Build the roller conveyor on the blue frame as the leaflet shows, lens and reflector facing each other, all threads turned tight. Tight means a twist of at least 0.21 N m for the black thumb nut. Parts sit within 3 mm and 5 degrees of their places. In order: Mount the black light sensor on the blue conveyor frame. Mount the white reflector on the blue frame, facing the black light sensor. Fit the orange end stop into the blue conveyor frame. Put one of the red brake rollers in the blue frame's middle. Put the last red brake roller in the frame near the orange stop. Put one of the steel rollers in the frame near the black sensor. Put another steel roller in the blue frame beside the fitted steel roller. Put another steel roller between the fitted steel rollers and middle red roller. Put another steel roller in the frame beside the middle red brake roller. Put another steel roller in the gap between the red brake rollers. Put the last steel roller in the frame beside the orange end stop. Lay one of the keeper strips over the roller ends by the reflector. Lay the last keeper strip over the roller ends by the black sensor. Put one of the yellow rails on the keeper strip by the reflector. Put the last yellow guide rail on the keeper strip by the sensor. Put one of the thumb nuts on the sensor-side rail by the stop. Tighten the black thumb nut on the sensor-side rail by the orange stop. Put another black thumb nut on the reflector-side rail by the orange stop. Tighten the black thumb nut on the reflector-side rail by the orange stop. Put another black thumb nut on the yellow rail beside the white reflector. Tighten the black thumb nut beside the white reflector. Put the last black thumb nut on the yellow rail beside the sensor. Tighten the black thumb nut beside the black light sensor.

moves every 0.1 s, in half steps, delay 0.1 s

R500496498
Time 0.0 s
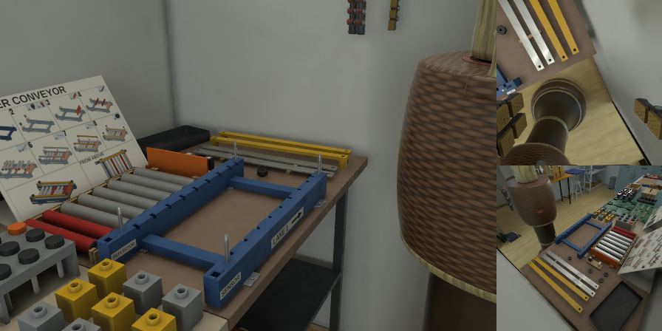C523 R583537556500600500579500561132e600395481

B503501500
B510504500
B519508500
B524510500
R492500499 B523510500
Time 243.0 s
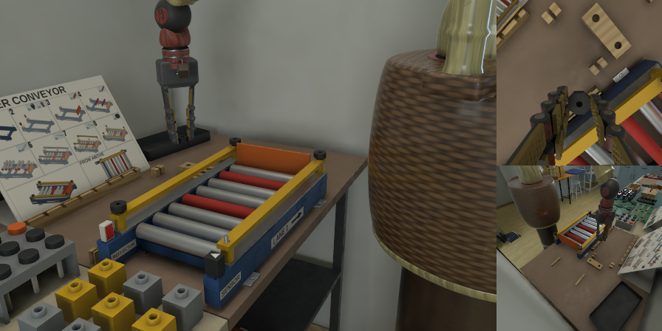C523 R460590513498600501592501538029e520439480

R534492396498484498500
R534494396498484498500
R534496396498484500500
R535498394498484500500
R534498396498484500500
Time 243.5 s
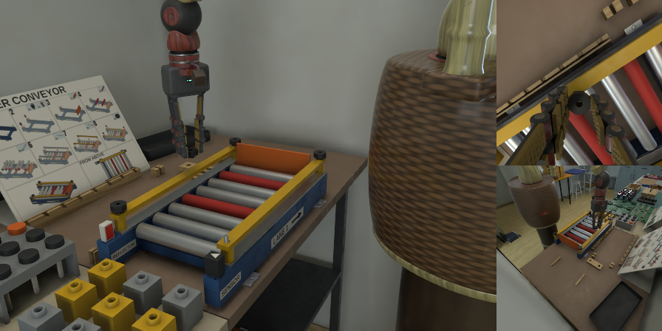C523 R468589485499600501585500552029e522430465

R534498396498484500500
R534498396498484500500
R534498396498484500500
R534498396498486500500
R534498396498486500500
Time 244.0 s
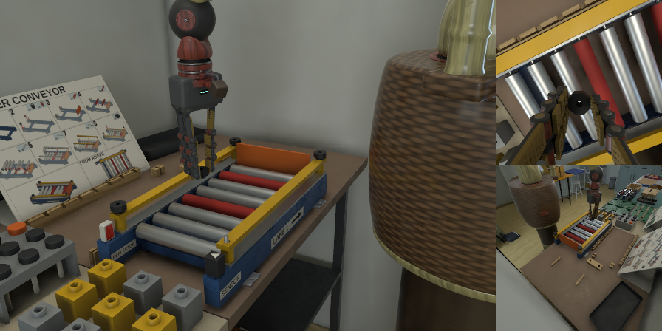C523 R477590456499600501577500564029e523426448

R532498395498484500500
R534498396498484498500
R534498398498484500500
R532498397498484500500
R532500401498486500500
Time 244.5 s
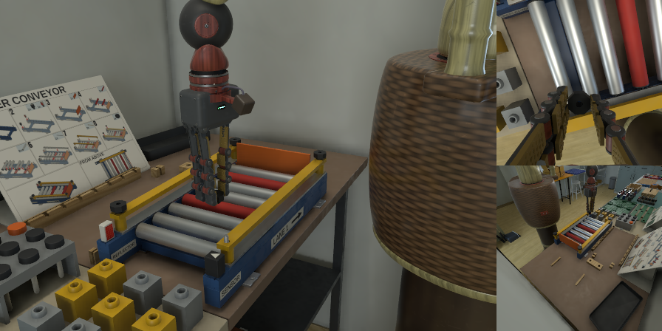C523 R486590427499600501566500575029e526424430

R527504417496488499500
R520510438496490499500
R511514465
R504516488
R502508498
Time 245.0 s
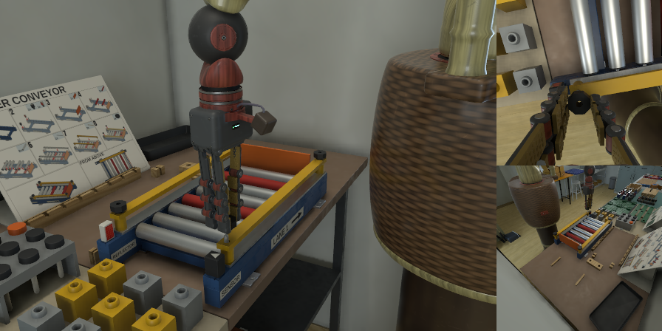C523 R490594413500600500560500580029e526426421

R504500501500500500500
hold
hold
hold
R500498500
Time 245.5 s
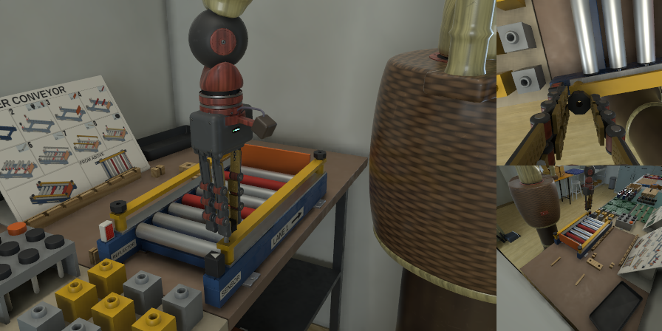C523 R490594413500600500560500580029e526426421

R498500500
R500504500
R502506500
R502508500
R502508500
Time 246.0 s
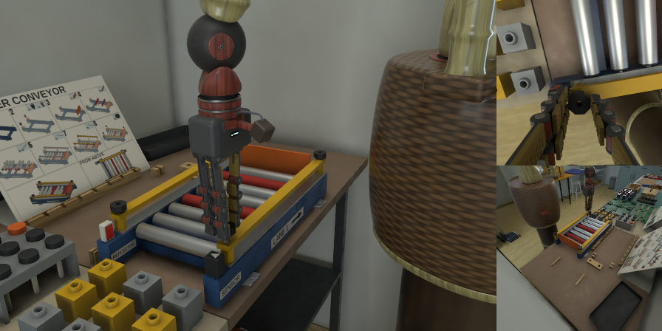C523 R489596413500600500560500580029e525428421

R502508500
R502504498
hold
R504500499500498500500
hold
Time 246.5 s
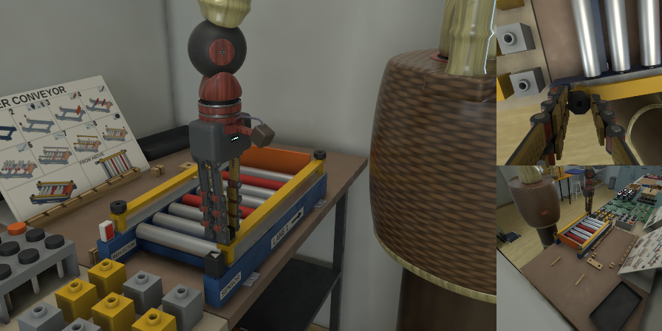C523 R489597413499600500560501580029e524429420

hold
R504500501500508500500
R504500501500546500500
R504498499500586500500
R504498499500604500500
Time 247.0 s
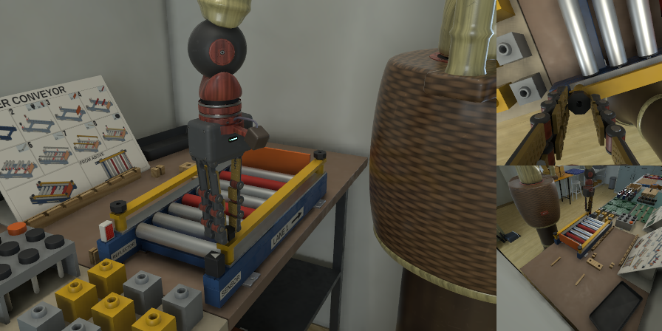C523 R489597413499600500583500556029e524429420

R504496499500606500500
R502496498500608500500
R502496498500600500500
R502496498500562500500
hold
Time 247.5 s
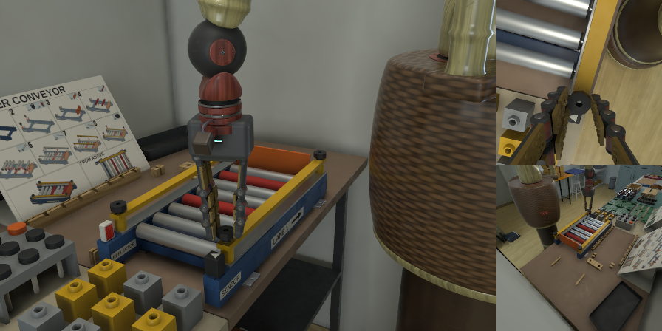C523 R490597413500600500596500472029e524429420

R502496498500504500500
hold
hold
R502496498500498500510
R502496498500498500508
hold
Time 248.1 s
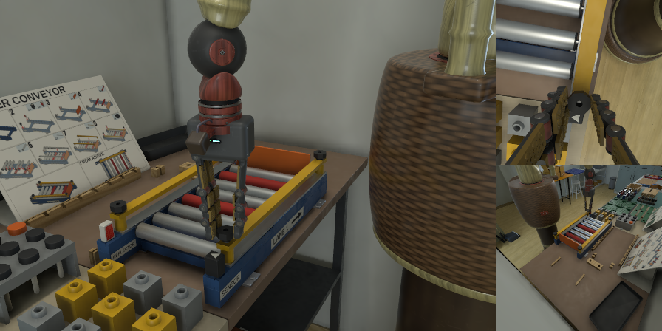C523 R490597413500600500596500471029e524429420

hold
hold
hold
R504494501
R502482500
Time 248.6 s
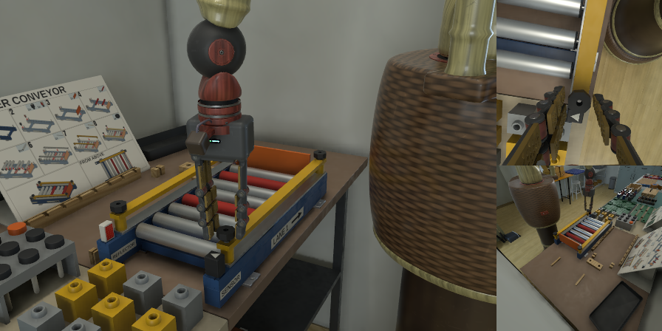C523 R490597413500600500596500471037e524429420

R502472500500494502500
R501478506505466505500
R502490512509436505463
R502498512511424508500
R500498514513420508500e507504493
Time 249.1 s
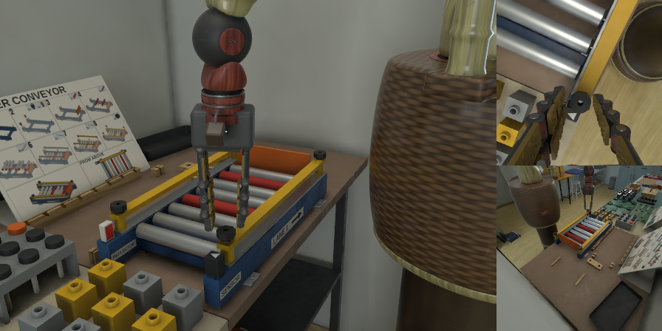C523 R489594415495600504599505511037e528426420

R500496514513420508500
R500496512513420508500
R500496512511420508500
R502496512511426508500
R501500508507456505500
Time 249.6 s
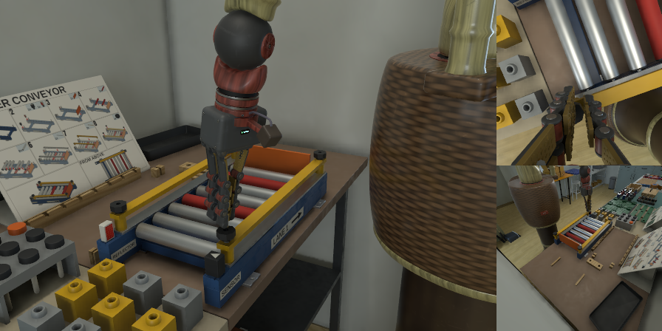C523 R489594418483598507564506577002e536427422

R502502502504486503500
R502506498
R502508498
hold
hold
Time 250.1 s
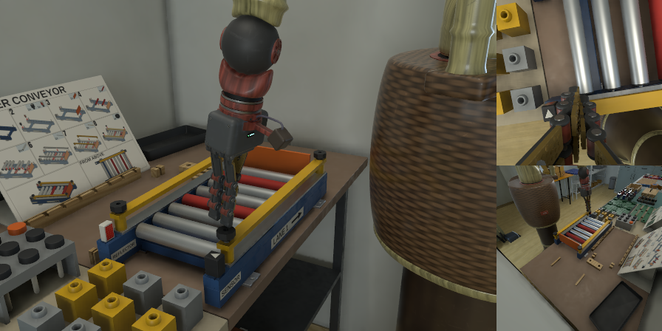C523 R489595419481598507559505581000e537429422

R508504487
R511506475
R504506468498500500500
R492506471
R480506483
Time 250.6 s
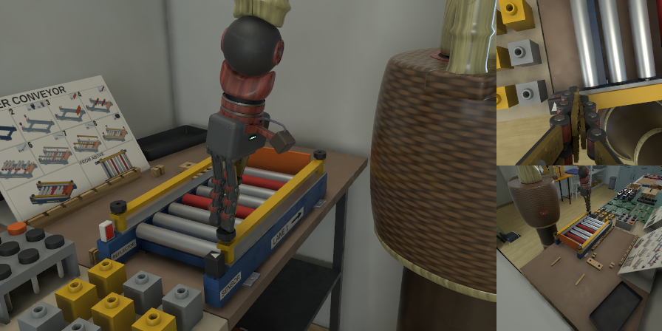C523 R488595413482598507559505581000e536429419

R474506498
R478506515500502502500
R486504526
R504506531
R518506529
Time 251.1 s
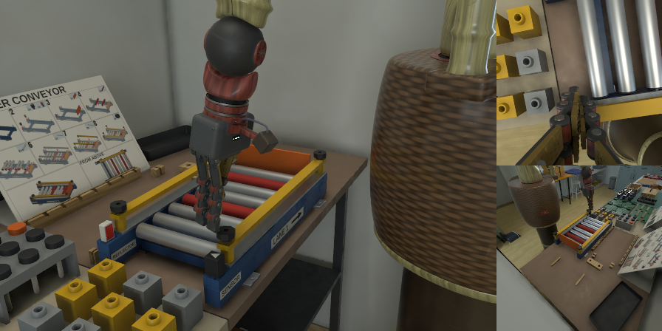C523 R483595416481598506559506580000e532429421

R532506518
R538506505
R534506488
R525506477
R508506471
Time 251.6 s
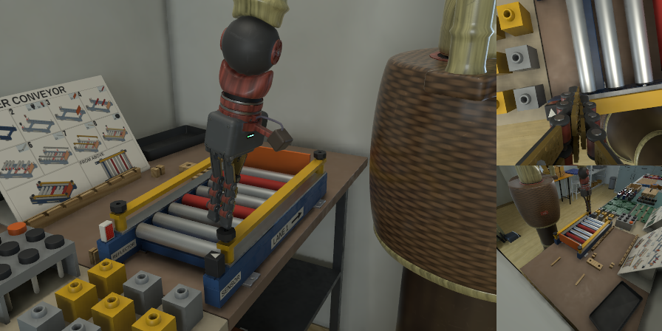C523 R489595417481598506559506580000e538430422

R493506475
R480506485
R474506498
R478506513
R486504526
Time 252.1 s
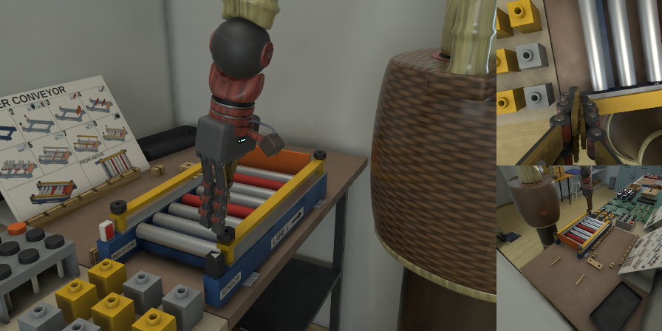C523 R484595413482598506559506581000e533430419

R504506531
R518506529
R532506518e515510506
R540506505e515508496
R536506489e512508487
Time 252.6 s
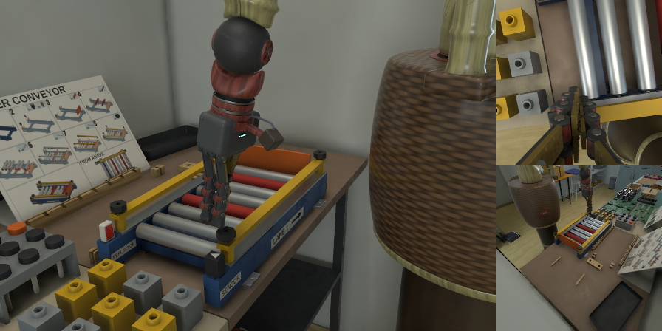C523 R487595418481598506559507580000e536429422

R525506477e505508480
R508506471e493512477
R492506473e485512480
R480506485
R474506498
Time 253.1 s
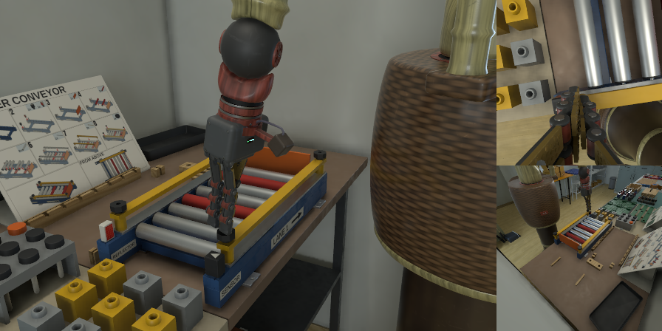C523 R487595413481598507559506581000e535430418

R478504515
R486504526
R504506531
R518506529
R532506518
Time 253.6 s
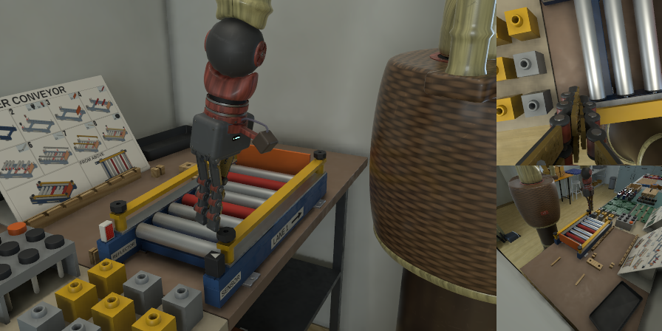C523 R484596418481598506559507580000e533430422

R538506505
R536506489
R526506475
R508506471
R491506475
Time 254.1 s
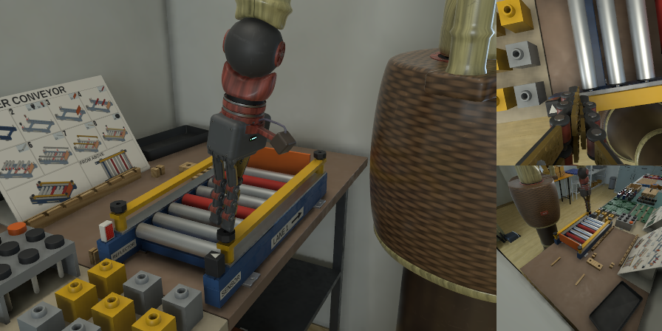C523 R489596415481598507559506581000e539430421

R480506485
R474506498
R478504515
R486504526
R504506531
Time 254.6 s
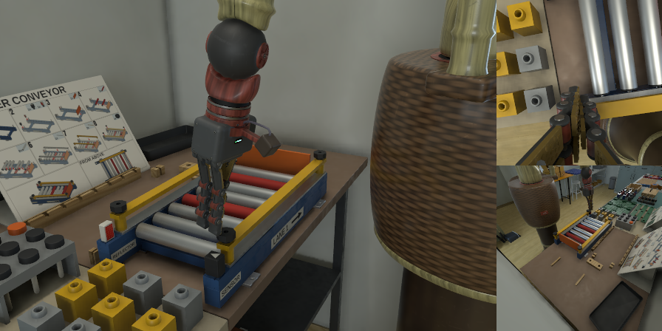C523 R483596415482598506559506581000e532430420

R520506529
R532506518
R537506507
R530506500
hold
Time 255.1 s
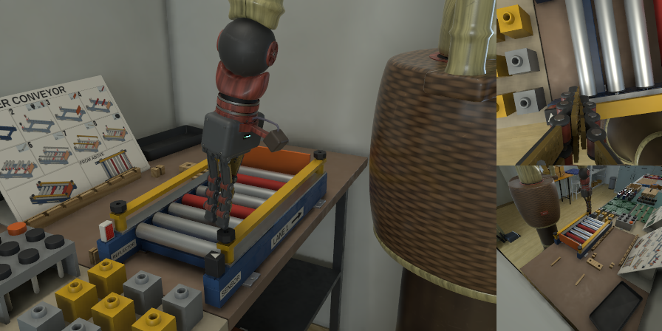C523 R488596418481598506559507580000e538430423

hold
hold
R512504489
R515504478
R508506471
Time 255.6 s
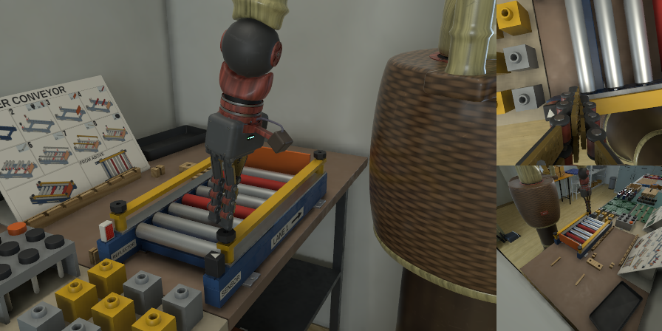C523 R489596417481598506559506580000e538430422

R494506473
R480506483
R474506498
R478504515
R486504526
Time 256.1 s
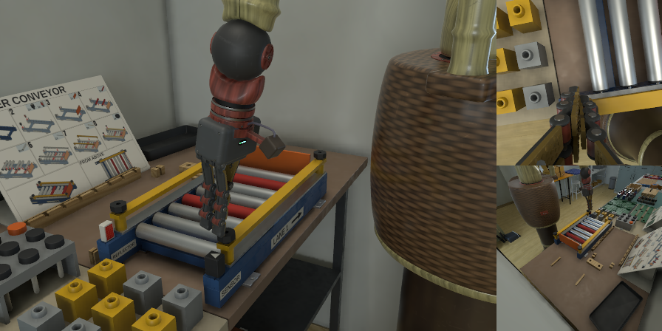C523 R484596413482598506559506581000e533430419

R504504531
R518504529e504510513
R532506518e511508506
R538506505
R534506488
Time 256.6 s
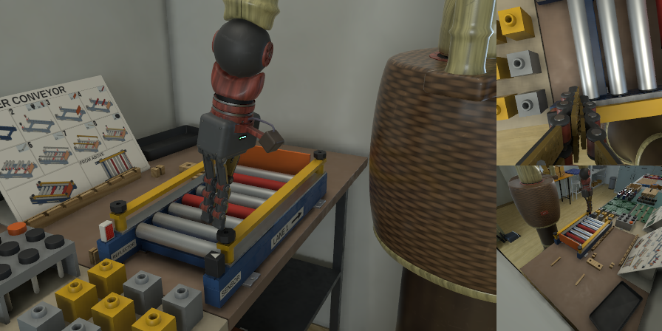C523 R487596418481598506559507580000e536430422

R526506475
R508506471
R493506475
R478506485
R472504498
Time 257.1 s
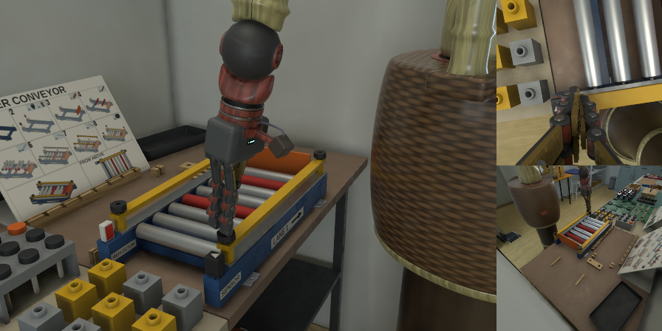C523 R487596413481598507559506581000e535430418

R476504513
R485504524
R493496519
R503486510502500500537
R508484497499500496500
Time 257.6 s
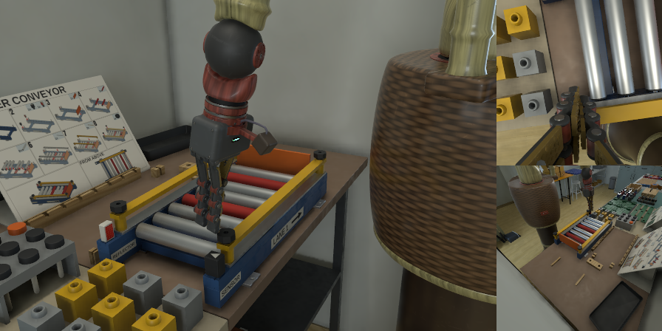C523 R483595416482598506559505581000e531429420

R517490490497500490500
R519498491496500487500
R517500490496500487500
R517500492496500487500
R519498494496500487500
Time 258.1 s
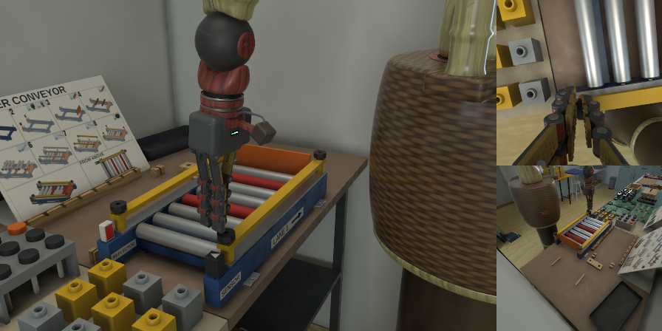C523 R487594414493600503559502581016e517424418

R521500495496500487500
R519502494495500491500
hold
R506496499
hold
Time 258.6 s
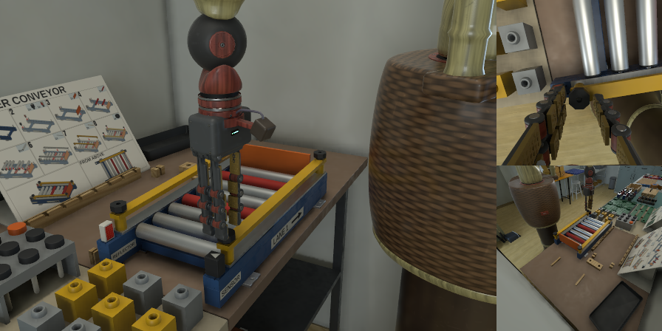C523 R490595413499600500559501580037e512423418

hold
R500504500
R502510500
R504512501
R502510500500500500463
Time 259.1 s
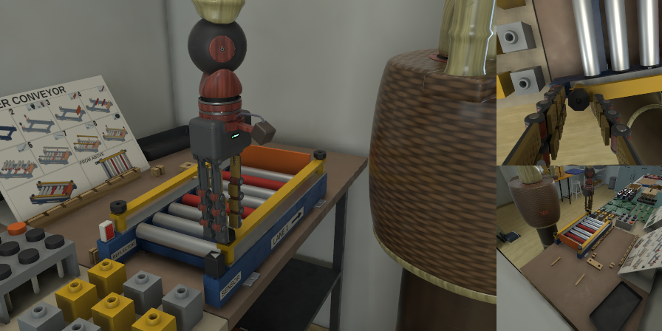C523 R490597413500600500559500580037e510425417

R502506500
hold
hold
hold
hold
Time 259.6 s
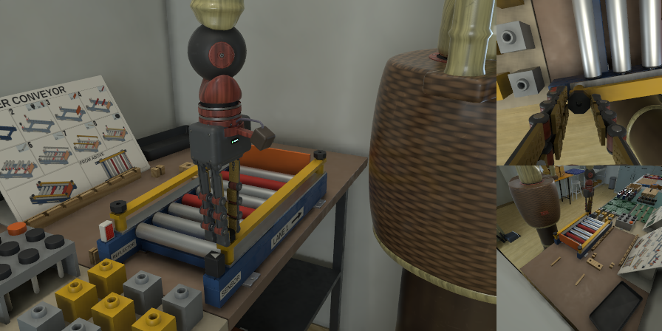C523 R489598413500600500559500580030e510426417

hold
hold
hold
R504496501500518500500
R504496501500542500500
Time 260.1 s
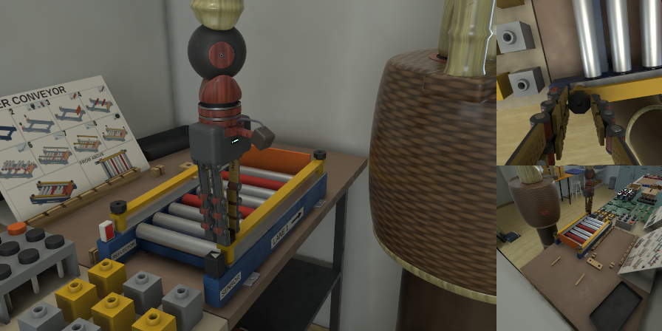C523 R489598413500600500563500577029e510426417

R504496499500556500500
R504496499500560500500
R504496499500548500500
R504496501500532500500
R502496500500524500500
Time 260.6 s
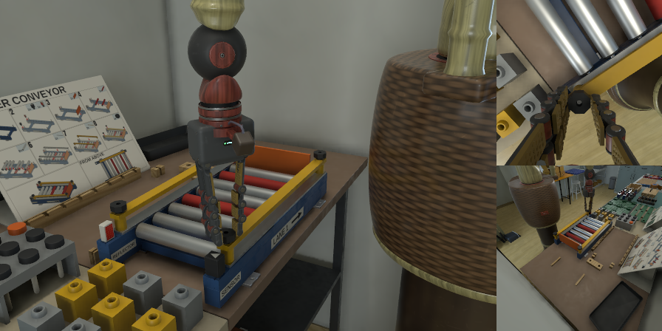C523 R489598413500600500590500543029e510426417

R502496498500492500500
hold
hold
hold
hold
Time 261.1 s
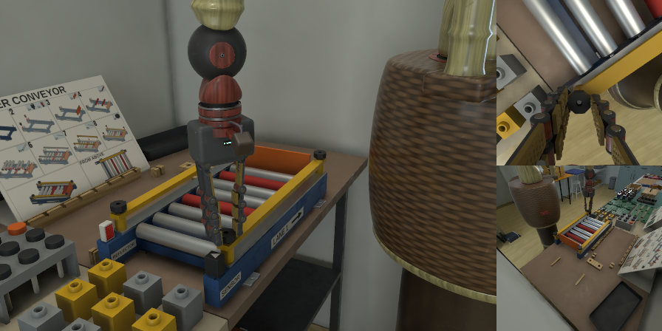C523 R489598413500600500589500545029e510426417

R502496500500496500510
hold
hold
hold
hold
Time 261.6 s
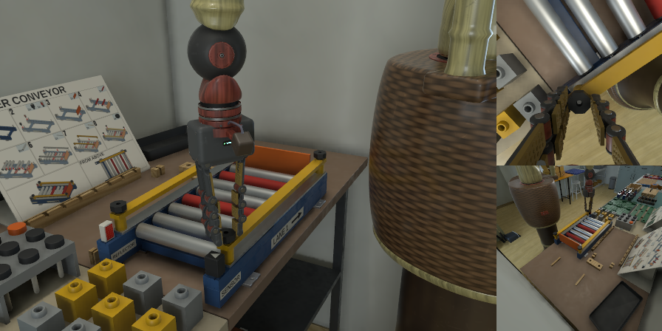C523 R489598413500600500589500547031e510426417

hold
R504498499
hold
hold
hold
R502478500500500500540
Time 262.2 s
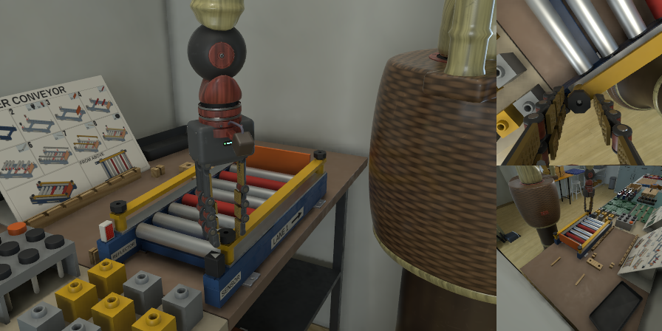C523 R490598413500600500588500547039e510426417

R502458500500500500540
R504434501500500502540
R506422501500500500540
R502422498500502500537
R502436498
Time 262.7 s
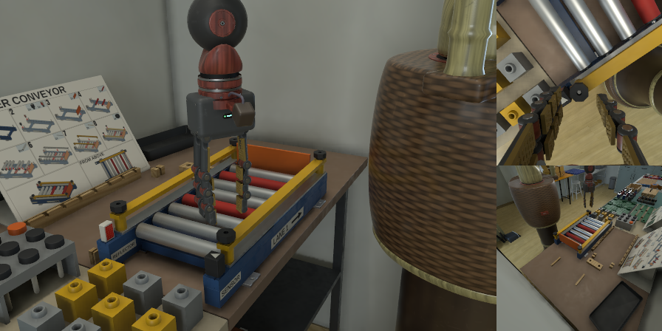C523 R490584413499600500588501547055e520412420

R502454500
R502472500
R502486500
hold
hold
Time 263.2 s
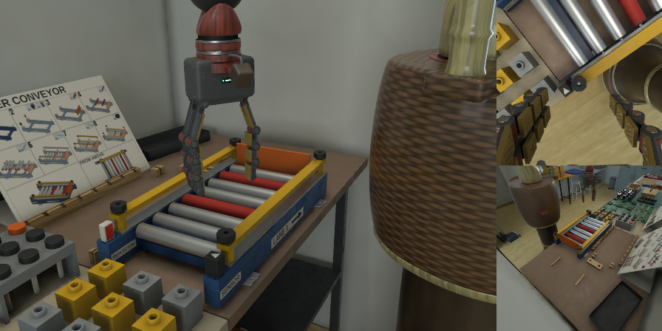C523 R490575413499600500589501546080e525407421

hold
hold
hold
hold
hold
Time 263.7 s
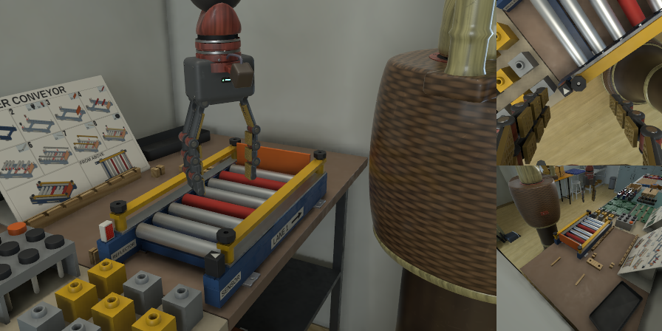C523 R490575413499600500589501546080e525407421

hold
hold
hold
hold
hold
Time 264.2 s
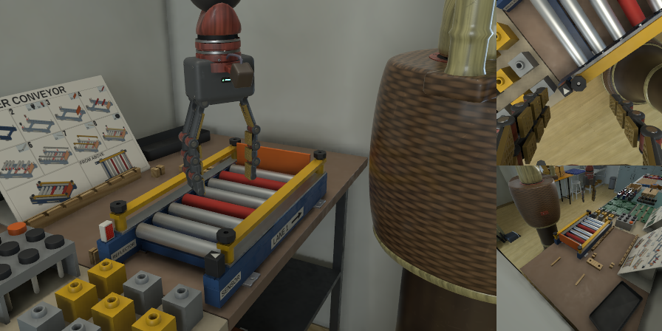C523 R490575413499600500589501546080e525407421

done
